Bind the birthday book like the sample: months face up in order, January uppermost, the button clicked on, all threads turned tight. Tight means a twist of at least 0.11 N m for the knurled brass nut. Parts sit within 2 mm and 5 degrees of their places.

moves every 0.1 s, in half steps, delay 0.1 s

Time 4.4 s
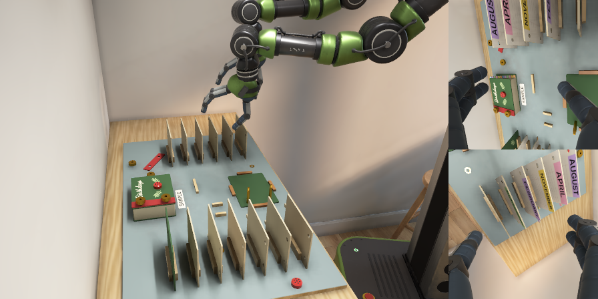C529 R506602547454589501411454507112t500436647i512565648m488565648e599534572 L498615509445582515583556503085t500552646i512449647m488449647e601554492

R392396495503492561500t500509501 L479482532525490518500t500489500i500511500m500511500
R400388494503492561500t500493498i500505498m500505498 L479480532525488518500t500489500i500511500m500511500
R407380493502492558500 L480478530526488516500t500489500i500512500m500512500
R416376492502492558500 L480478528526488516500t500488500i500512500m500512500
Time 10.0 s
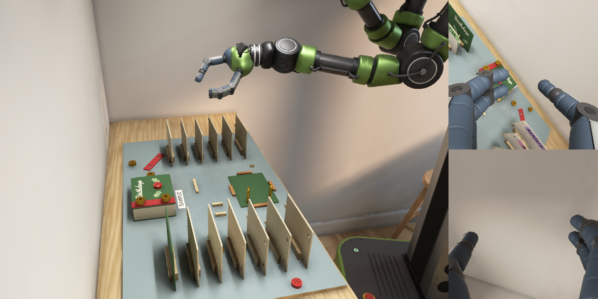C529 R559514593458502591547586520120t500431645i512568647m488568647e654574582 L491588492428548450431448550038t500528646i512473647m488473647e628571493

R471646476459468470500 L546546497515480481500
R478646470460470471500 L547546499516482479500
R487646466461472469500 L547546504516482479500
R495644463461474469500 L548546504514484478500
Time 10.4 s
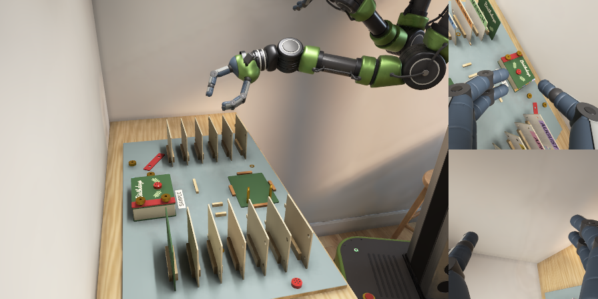C529 R554541588445531578559580509120t500431645i512568647m488568647e661576586 L499597492441562448420453537038t500528646i512473647m488473647e631572493

R506644459460476467500 L549544507512486479500
R514644456460476467500 L551544508512486479500
R524642452460478467500 L552542511511488476500
R532634453462482467500 L551538512510488478500
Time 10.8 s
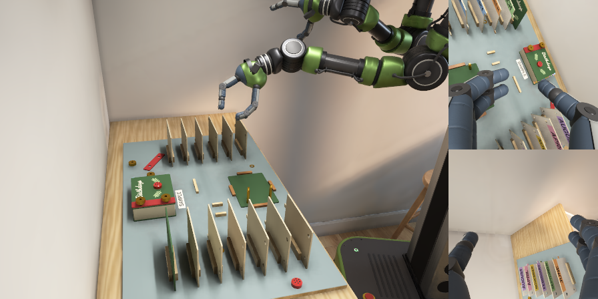C529 R555568580444559558573569501120t500431645i512568647m488568647e668577590 L508606493454572448411463527038t500528646i512473647m488473647e633572494

R528594467471488476500 L537526510507492484500
R516548483
hold
hold
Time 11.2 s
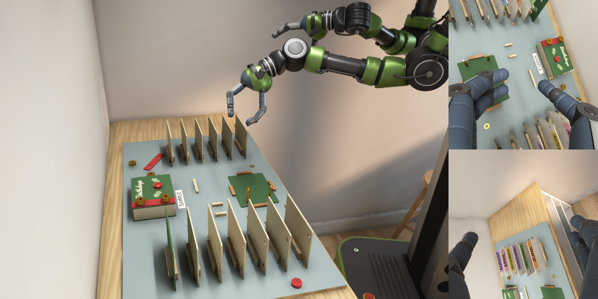C529 R558580575448571547580561496120t500431645i512568647m488568647e671578592 L513609494461577449408468522038t500528646i512473647m488473647e634573494

L503498499
hold
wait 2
R504496502 L504496500
hold
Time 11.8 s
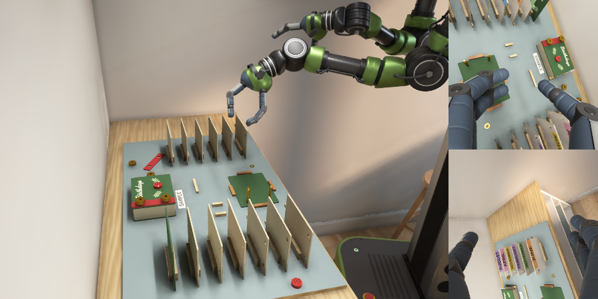C529 R558580575448571547580560496120t500431645i512568647m488568647e671578592 L513609494461577449408469522038t500528646i512473647m488473647e634573494

hold
R504498500
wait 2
R520544480486494487500 L522512505503496493500
R539590463474488475500 L539524511505492485500
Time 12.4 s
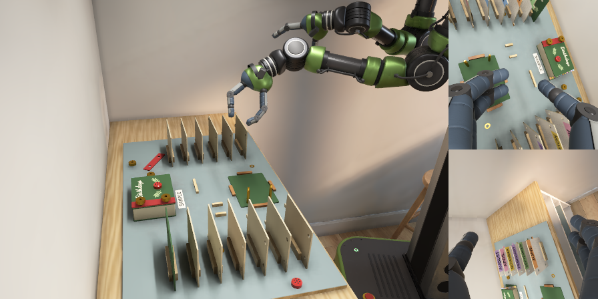C529 R558580575448572547580560496120t500431645i512568647m488568647e671578592 L513609494462577449408469522038t500528646i512473647m488473647e634573494

R558620450465486466500 L552532515507492479500
R570624448462488463500 L556532517508492477500
R579618448461490460500 L558532518507492475500
R583610448463492461500 L558530518507492475500
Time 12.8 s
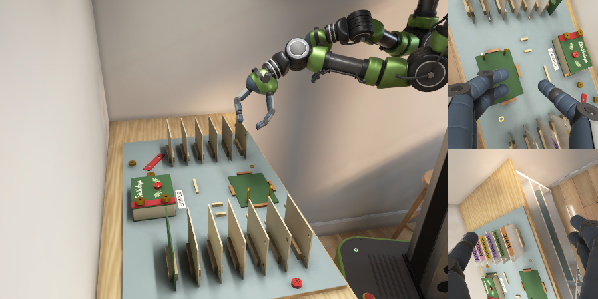C529 R568601566461588526590542492120t500431645i512568647m488568647e677578596 L522615496474583451404480517038t500528646i512473647m488473647e636573494

R578592454467494465500 L559530520507494475500
R570574462472496470500 L557528519506494476500
R556552473478496477500 L550522516505496480500
R541534481485498484500 L539514511503496484500
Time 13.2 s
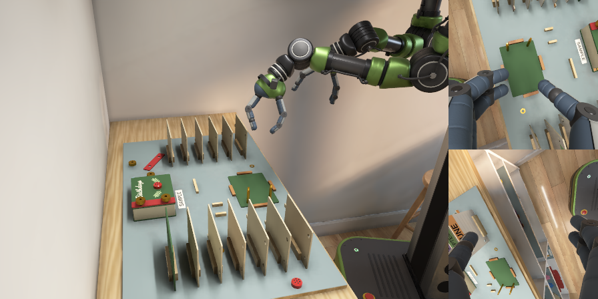C529 R581617557479598507597521489120t500431645i512568647m488568647e682577599 L532620500489588453401494512038t500528646i512473647m488473647e638574494

R525518489492498490500 L524506506502498490500
L512502503
hold
hold
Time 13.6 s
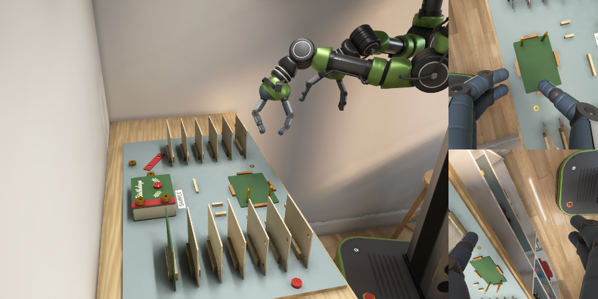C529 R586621555485599502598515489120t500431645i512568647m488568647e683577600 L536622501494589454401500511038t500528646i512473647m488473647e638574494

hold
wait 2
L500498500
hold
hold
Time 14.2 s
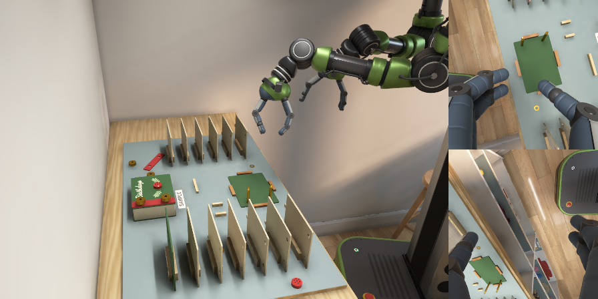C529 R586621555485599502598515489120t500431645i512568647m488568647e683577600 L536622501494589454401500511038t500528646i512473647m488473647e638574494

L502500501
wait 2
L502498501
B502501502
B509505507
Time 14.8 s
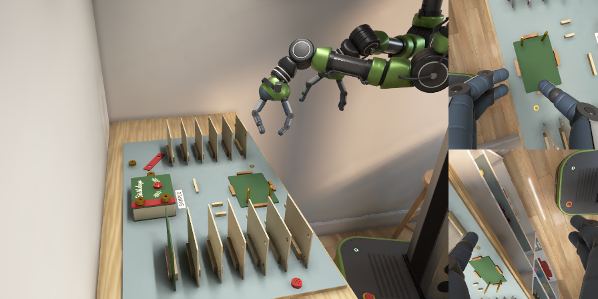C529 R585621555485599502598515489120t500431645i512568647m488568647e682577599 L536622501494589454401499511038t500528646i512473647m488473647e638574494

B519510514
B529516522
B537521529
B544525534
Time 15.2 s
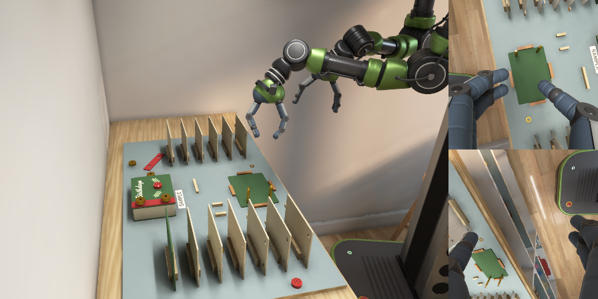C529 R573620544485599500599515495120t500431645i512568647m488568647e667577594 L527621487497588453400499505038t500528646i512473647m488473647e629574486

B549528538
B553530540
B554531542
B553531542
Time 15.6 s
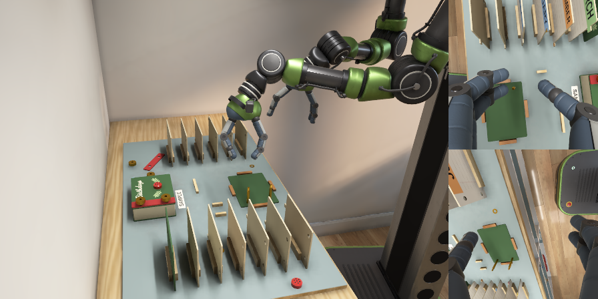C529 R549621519485599499599515507120t500431645i512568647m488568647e636577580 L510622456503589454400500493038t500528646i512473647m488473647e611574469

B551530541
B548527537
B542524533
B535520527
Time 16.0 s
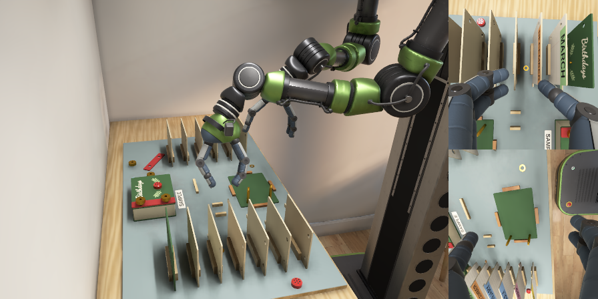C529 R530621492486599498597515518120t500431645i512568647m488568647e610577564 L498623426508589455402500482038t500528646i512473647m488473647e598574450

R506498505499500501500 B526515521
B517509513
B507504506
hold
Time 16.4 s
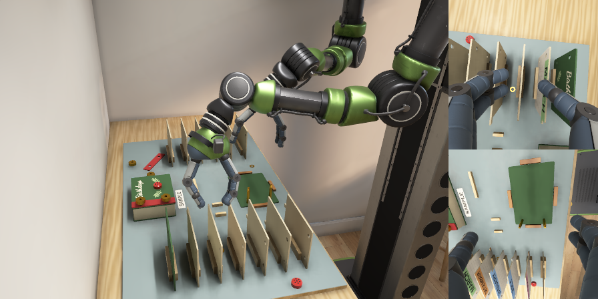C529 R524621481485599497596515523120t500431645i512568647m488568647e601577557 L495622414510589455403500477038t500528646i512473647m488473647e594574443

hold
hold
R497500497
hold
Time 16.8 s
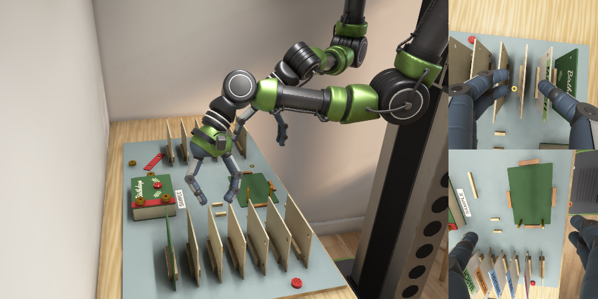C529 R525621483485599496596515523120t500431645i512568647m488568647e601577557 L496622415510589455403499477038t500528646i512473647m488473647e594574443

hold
hold
hold
hold
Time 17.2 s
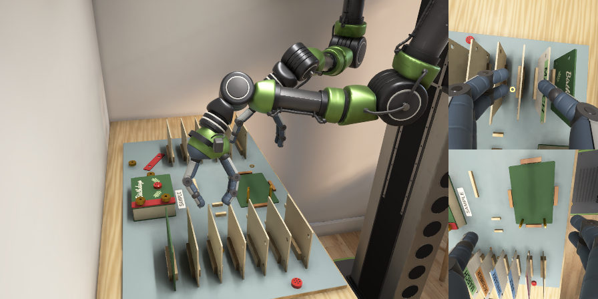C529 R524621482485599496596515523120t500431645i512568647m488568647e601577557 L495622414510589455403500477038t500528646i512473647m488473647e594574443

hold
hold
hold
E493502
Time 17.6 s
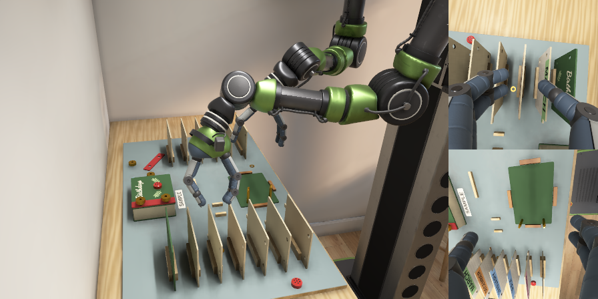C529 R524621482485599496596515523120t500431645i512568647m488568647e601577557 L495622415510589455403500477038t500528646i512473647m488473647e594574443

E470510
E438521
E407531
E391536
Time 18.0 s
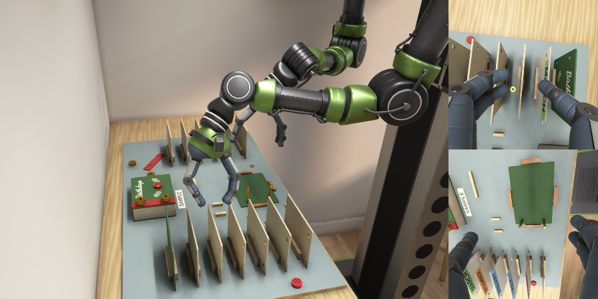C529 R524621482485599496596515523120t500431645i512568647m488568647e601577557 L496622415510589455403500477038t500528646i512473647m488473647e594574443

E395535
E418527
hold
hold
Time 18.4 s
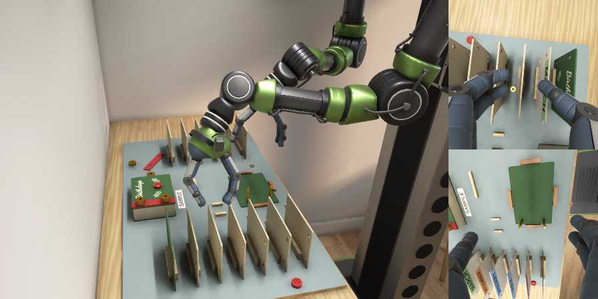C529 R524621482485599496596515523120t500431645i512568647m488568647e601577557 L495622415510589455403500477038t500528646i512473647m488473647e594574443

hold
hold
hold
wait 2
L502510500t500495500i500505500m500505500
